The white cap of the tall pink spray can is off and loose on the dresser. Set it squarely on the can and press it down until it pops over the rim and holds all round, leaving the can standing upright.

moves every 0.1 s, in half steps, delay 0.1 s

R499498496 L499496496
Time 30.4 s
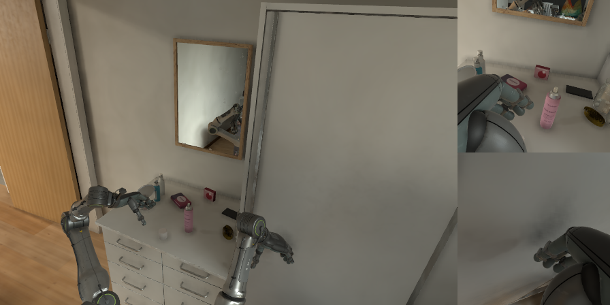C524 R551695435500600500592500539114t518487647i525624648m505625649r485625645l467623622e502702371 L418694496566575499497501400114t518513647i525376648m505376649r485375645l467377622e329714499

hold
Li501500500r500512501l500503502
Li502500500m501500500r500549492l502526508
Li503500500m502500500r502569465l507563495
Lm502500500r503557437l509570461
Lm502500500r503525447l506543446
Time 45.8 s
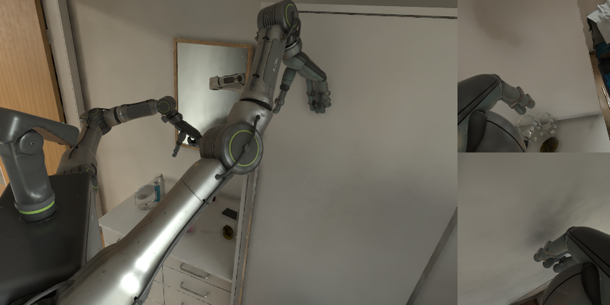C524 R552544435500600500592500539114t518487647i525624648m505625649r485625645l467623622e502552371 L463628519497599489400497499114t518513647i528376648m508376649r488453579l475454571e357597525

hold
L494518500502506499500t500498501i500504501m500502500
L488540502502512499500t500495501i500508501m500506500
L481572507505522496500t500492501i500510500m500509500
L476594509506528493500t500490501i500510500m500510500
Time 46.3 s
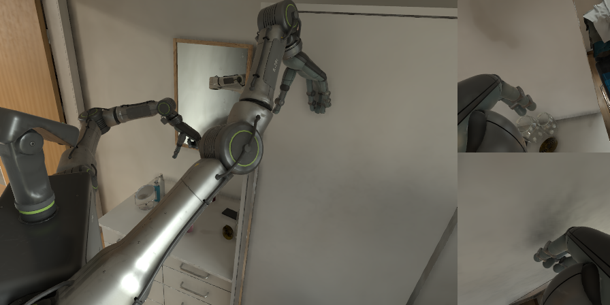C524 R552544435500600500592500539114t518487647i525624648m505625649r485625645l467623622e502552371 L463630520497599490400497501114t518511647i528381650m508378649r488453579l475454571e356597525

L470614511507532491500t500491500i500510500m500510500
L466626513509534490500t500494500i500510500m500510500
L463632514511534489500i500504500m500510500
L458634513510532488500t500498499i500504500m500505500
L455636512512530487500t500494500i500502500m500503500
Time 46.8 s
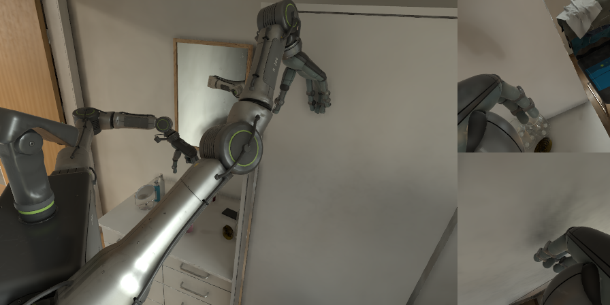C524 R551544435500600500592500539114t518487647i525624648m505625649r485625645l467623622e502552371 L458655523501600496403502524085t518499648i528396649m508396649r488453579l475454571e350596522

L450634510512530487500t500496500
L448634509514528486500t500497500
L445632508517526487500t500497500m500501500
L445630506517524487500t500497500
L442630505519522487500t500498500i500501500m500502500l500500499
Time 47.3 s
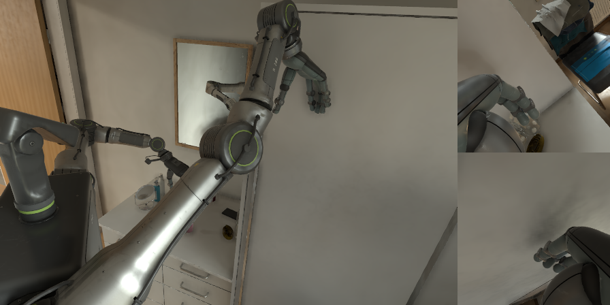C524 R551544435500600500592500539114t518487647i525624648m505625649r485625645l467623622e502552371 L449681526510599503410508543077t518493648i528398649m508398649r488453579l475454571e343609521

L439628503519520487500t500490500i500506500m500506499r500499497l500500497
L437628502519520489500t500499500i501500500m500499500r500499500l501500500
L434628499520518490500i500498500m500498500
L431626498522518490500r500500501
L427626497522516492500
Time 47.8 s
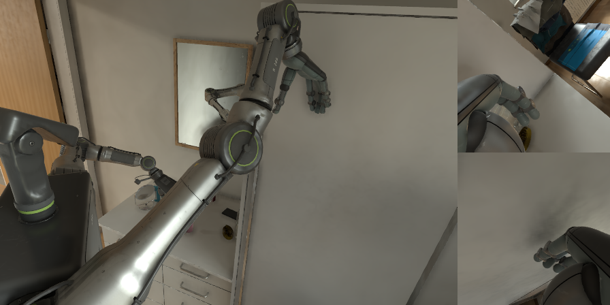C524 R551544435500600500592500539114t518487647i525624648m505625649r485625645l467623622e502552371 L438707528519597513417509556073t518490648i528399649m508399649r488452579l475454571e333628516

L427622497525514493500
L426616496524514495500
L430606494524512495500
L438588493520510497500
L453566494516508498500
